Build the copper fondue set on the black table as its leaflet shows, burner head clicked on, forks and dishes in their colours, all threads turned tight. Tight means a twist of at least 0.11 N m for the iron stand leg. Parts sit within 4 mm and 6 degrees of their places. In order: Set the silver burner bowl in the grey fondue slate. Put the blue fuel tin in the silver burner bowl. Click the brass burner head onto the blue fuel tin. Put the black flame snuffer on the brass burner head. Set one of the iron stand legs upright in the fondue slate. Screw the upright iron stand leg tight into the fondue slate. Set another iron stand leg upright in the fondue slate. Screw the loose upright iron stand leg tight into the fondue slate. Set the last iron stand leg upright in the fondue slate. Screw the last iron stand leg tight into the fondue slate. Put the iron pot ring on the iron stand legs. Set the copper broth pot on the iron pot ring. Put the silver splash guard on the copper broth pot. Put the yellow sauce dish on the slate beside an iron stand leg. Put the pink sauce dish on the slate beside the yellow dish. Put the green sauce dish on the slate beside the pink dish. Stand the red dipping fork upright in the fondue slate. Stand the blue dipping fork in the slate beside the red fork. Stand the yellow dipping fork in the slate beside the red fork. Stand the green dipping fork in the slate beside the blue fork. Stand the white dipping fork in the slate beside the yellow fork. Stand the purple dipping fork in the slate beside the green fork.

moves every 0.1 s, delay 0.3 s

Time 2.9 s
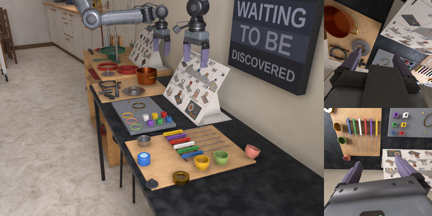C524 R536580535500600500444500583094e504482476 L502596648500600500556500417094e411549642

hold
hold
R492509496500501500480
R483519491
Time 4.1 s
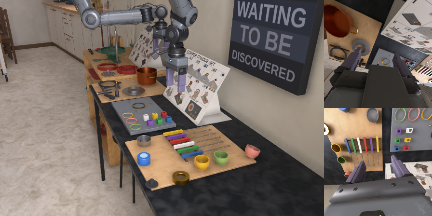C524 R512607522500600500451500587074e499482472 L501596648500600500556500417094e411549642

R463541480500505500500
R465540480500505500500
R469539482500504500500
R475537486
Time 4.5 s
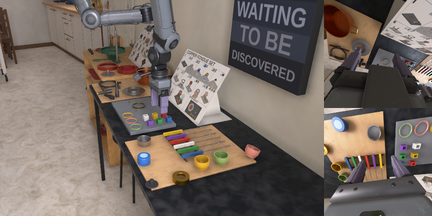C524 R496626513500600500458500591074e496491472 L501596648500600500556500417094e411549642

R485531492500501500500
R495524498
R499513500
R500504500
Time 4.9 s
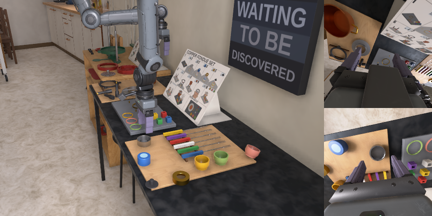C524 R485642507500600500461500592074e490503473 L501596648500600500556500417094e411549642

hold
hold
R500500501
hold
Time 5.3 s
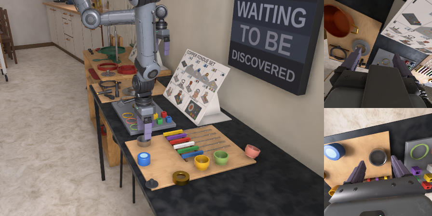C524 R485645507500600500461500592074e489506474 L501596648500600500556500417094e411549642

hold
R500510500
R499519500501501499500
R499521501
R499517499500500500475
R501510500
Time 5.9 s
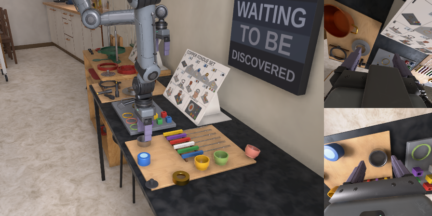C524 R485649507500600500462500593074e488510475 L501596648500600500556500417094e411549642

hold
hold
hold
hold
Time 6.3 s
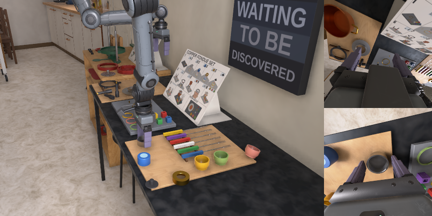C524 R485654507500600500462500593067e486514477 L501596648500600500556500417094e411549642

R500497500
R500486500500499500500
R500475503500497500500
R498472519500495500500
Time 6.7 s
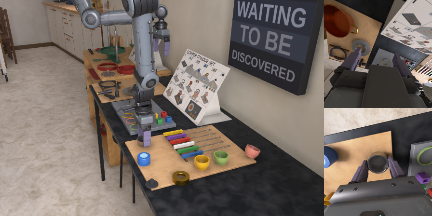C524 R485654507500600500462500593057e486514477 L501596648500600500556500417094e411549642

R495477540500492500500e510496504
R492488555500491500500
R492496560500490500500
R491499561500490501500
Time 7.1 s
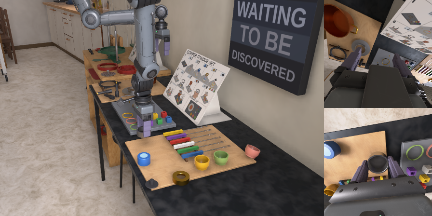C524 R484643516501600500455500589057e490508475 L501596648500600500556500417094e411549642

R492499561500491500500
R492498561500491500500
R491498561500490500500
R492499561500490500500e500532540
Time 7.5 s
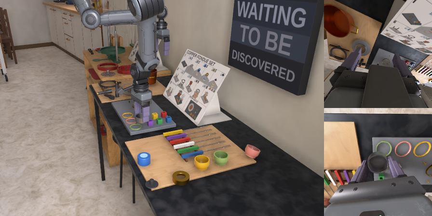C524 R480642543500600500442500582057e490520484 L501596648500600500556500417094e411549642

R492499561500491500500e500531545
R492498561500491500500e497529547
R492499560500491500500e495527550
R492502555500491500500e495522549
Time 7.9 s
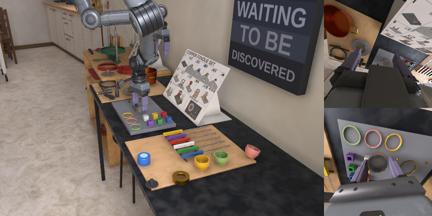C524 R476641570500600500431500572057e490534501 L501596648500600500556500417094e411549642

R493506548500492500500
R496514528
R499520510500499500500
R500515499
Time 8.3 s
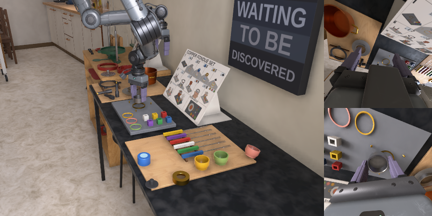C524 R473642594500600500422500562057e487544522 L501596648500600500556500417094e411549642

hold
hold
hold
R500500500
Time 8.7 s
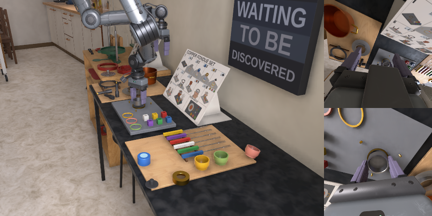C524 R473648597500600500421500561057e486546526 L501596648500600500556500417094e411549642

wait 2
R500504500
R500508500
R500508501
R500507501
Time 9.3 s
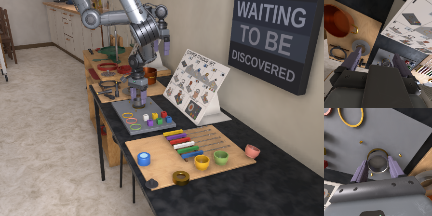C524 R473649597500600500421500561057e486546526 L501596648500600500556500417094e411549642

R500504500
R500501500
hold
hold
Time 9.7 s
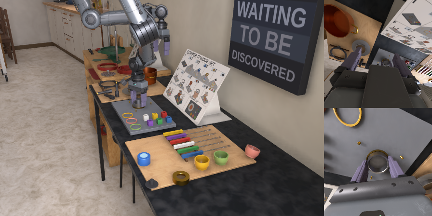C524 R473652597500600500421500561057e486546527 L501596648500600500556500417094e411549642

hold
R500501500500500500513
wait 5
R500492500500499500500
R500479499
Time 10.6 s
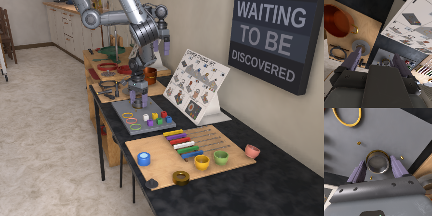C524 R473652597500600500421500561070e486546528 L501596648500600500556500417094e411550642

R502475485500497500494
R505481462500495500500e513483464
R506489443500493500500e516476454
R507494437500493501500e514471451
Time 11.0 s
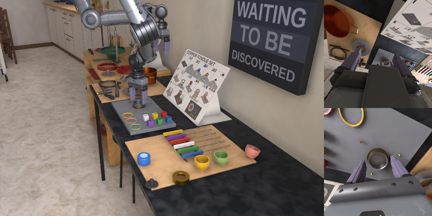C524 R473645595500600501420500559070e487545523 L501596648500600500556500417094e411549642

R507496437500493501500e512468453
R507497437500492500500
R507497437500492500500
R507496437500493500500
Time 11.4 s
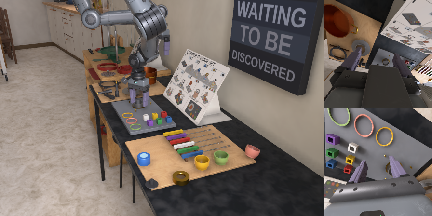C524 R476641568500600501414499551064e493532502 L501596648500600500556500417094e411549642

R507496437500493500500
R507497437500492500500
R507497438500492500500
R507496437500493500500
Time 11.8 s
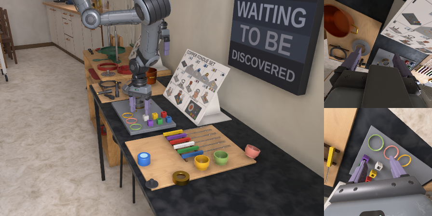C524 R479640540500600500408500540064e495516485 L501596648500600500556500417094e411549642

R508496437500493500500
R508497437500492500500
R507497438500492499500
R506496437500493500500
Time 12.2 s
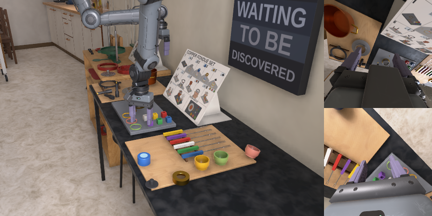C524 R482638512500600500404500529064e495502475 L501596648500600500556500417094e411549642

R507498440500493500500
R507501444500493500500
R505508459500495500500
R502518480
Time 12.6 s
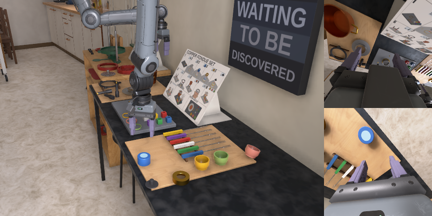C524 R485637485500600500402500518064e493493471 L501596648500600500556500417094e411549642

R499519496
R499510501
hold
hold
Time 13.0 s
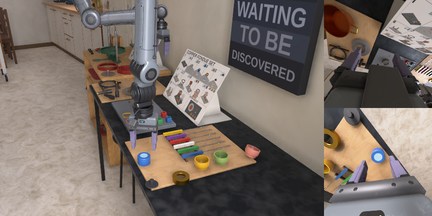C524 R487643474500600501401500513064e492497471 L501596648500600500556500417094e411549642

hold
hold
hold
R500509499e501509504
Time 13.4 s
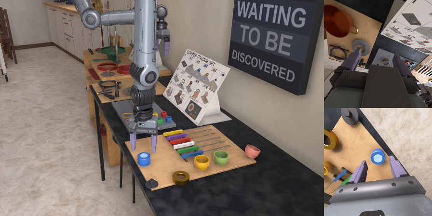C524 R487643474500600500401500513064e492498471 L501596648500600500556500417094e411549642

R500517499e499517507
R500517500
R499514499500500499475
R500508499
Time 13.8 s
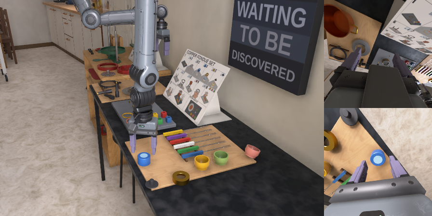C524 R487647474500600500401500513064e491501473 L501596648500600500556500417094e411549642

R500502500
R501500500
hold
hold
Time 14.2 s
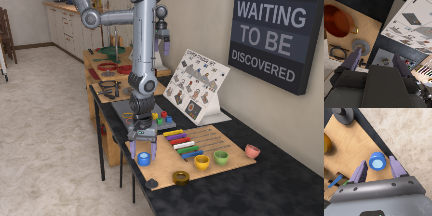C524 R487651473501600500401500513063e490505474 L501596648500600500556500417094e411549642

R500498500
R500486501500499500500
R499474505500498500500
R498475524499496500500
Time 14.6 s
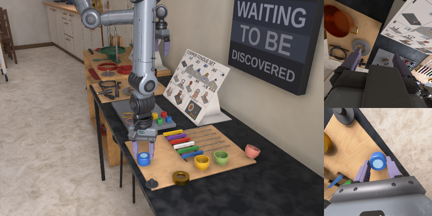C524 R487650473501600500401501513047e490505474 L501596648500600500556500417094e411549642

R495484547500494500500
R493492561500493501500
R492495563500493501500
R493495563500492500500
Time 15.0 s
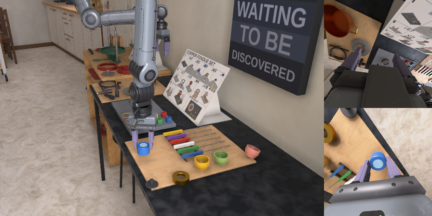C524 R485641484501600500400501507047e493496472 L501596648500600500556500417094e411549642

R493495563500492500500
R493496564500493500500
R493496563500493500500e507524519
R493495563500492500500
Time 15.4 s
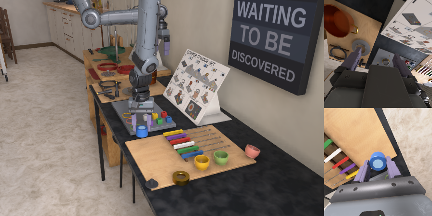C524 R482638512500600500400500495047e495502475 L501596648500600500556500417094e411549642

R493495563500492500500
R492496563500493500500
R493496563500493500500
R493495563500493500500
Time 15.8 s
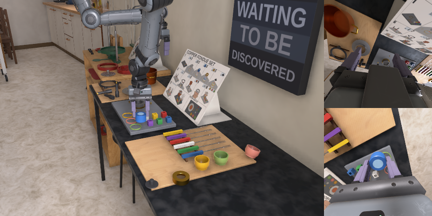C524 R479636540500600500401500484047e497514485 L501596648500600500556500417094e411549642

R493495563500493500500e503532546
R493495563500492500500e502530551
R494496562500492500500e499528553
R493498559500493500500
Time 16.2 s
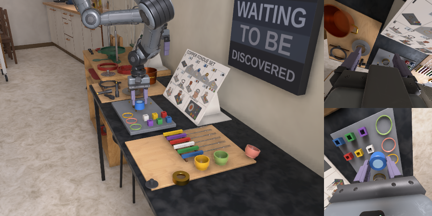C524 R476634568501600500404501473047e498528502 L501596648500600500556500417094e411549642

R494503551500494500500
R496513531
R499520511500499500500
R500515500
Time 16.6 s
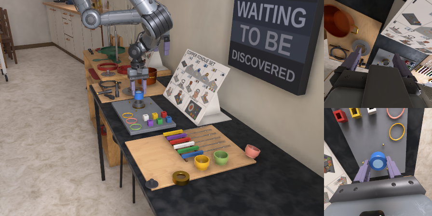C524 R473634594501600500407501462047e497539525 L501596648500600500556500417094e411549642

hold
hold
hold
hold
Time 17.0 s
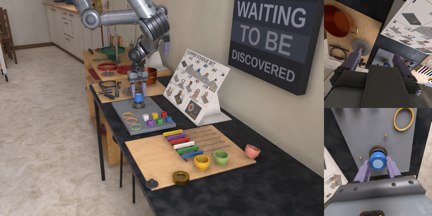C524 R473640597501600500408501462047e495540529 L501596648500600500556500417094e411549642

hold
hold
R499500500
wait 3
R500505500
